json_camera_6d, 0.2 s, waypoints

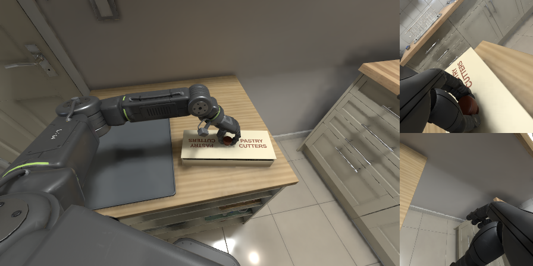R 409 -41 302, 0 63 77, 32 -73 60, 81, tips 13 -10 103, 18 89 104, 3 90 105, -11 90 102, -24 88 86. L 98 30 567, 2 64 76, -100 4 -1, 19, tips 13 -21 104, 20 -53 106, 5 -53 105, -9 -36 47, -18 -35 42. Base. Head 18 51. Camera 529, 0 -63 -77
{"right": {"position": [0.409, -0.041, 0.302], "rotation": [-0.949, -0.244, 0.199, 0.315, -0.733, 0.603], "gripper": 0.081, "thumb": [0.013, -0.010, 0.103], "index": [0.018, 0.089, 0.104], "middle": [0.003, 0.090, 0.105], "ring": [-0.011, 0.090, 0.102], "little": [-0.024, 0.088, 0.086]}, "left": {"position": [0.098, 0.030, 0.567], "rotation": [0.035, 0.764, -0.644, -0.999, 0.037, -0.010], "gripper": 0.019, "thumb": [0.013, -0.021, 0.104], "index": [0.020, -0.053, 0.106], "middle": [0.005, -0.053, 0.105], "ring": [-0.009, -0.036, 0.047], "little": [-0.018, -0.035, 0.042]}, "base": [0.000, 0.000, 0.000], "head": [0.321, 0.883]}

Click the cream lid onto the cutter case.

{"right": {"position": [0.409, -0.041, 0.302], "rotation": [-0.949, -0.245, 0.199, 0.315, -0.733, 0.603], "gripper": 0.081, "thumb": [0.013, -0.010, 0.103], "index": [0.018, 0.089, 0.104], "middle": [0.003, 0.090, 0.105], "ring": [-0.011, 0.090, 0.102], "little": [-0.024, 0.088, 0.086]}, "left": {"position": [0.097, 0.033, 0.569], "rotation": [0.034, 0.764, -0.644, -0.999, 0.037, -0.009], "gripper": 0.004, "thumb": [0.014, -0.034, 0.101], "index": [0.019, -0.046, 0.104], "middle": [0.005, -0.047, 0.102], "ring": [-0.009, -0.036, 0.047], "little": [-0.018, -0.034, 0.043]}, "base": [0.000, 0.000, 0.000], "head": [0.321, 0.883]}
